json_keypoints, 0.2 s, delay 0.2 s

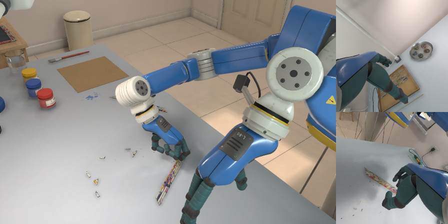R 450 -346 36, 0 0 -100, -37 93 0, 22, tips 17 21 106, 17 73 107, 6 44 74. L 611 -24 279, 0 0 -100, -100 0 0, 96, tips 15 12 123, 21 -106 124, 4 -106 125. Camera 878 190 692, -50 -64 -59, -79 61 1
{"right": {"points": [450.3, -346.3, 156.4, 457.8, -366.0, 36.5, 442.4, -326.9, 36.4], "thumb": [16.8, 21.3, 106.4], "index": [16.9, 72.8, 107.4], "middle": [6.5, 43.8, 73.8]}, "left": {"points": [611.8, -24.0, 399.2, 553.5, -23.7, 279.4, 669.5, -23.6, 279.0], "thumb": [15.2, 12.0, 123.1], "index": [21.2, -105.7, 124.2], "middle": [4.1, -106.2, 125.3]}}

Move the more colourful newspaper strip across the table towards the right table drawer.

{"right": {"points": [459.2, -317.3, 139.8, 469.1, -335.5, 19.8, 448.8, -298.3, 19.9], "thumb": [17.2, 21.5, 106.3], "index": [16.8, 72.9, 107.4], "middle": [6.5, 43.8, 73.7]}, "left": {"points": [611.3, -23.9, 399.2, 553.0, -23.9, 279.3, 669.0, -23.8, 279.0]}}
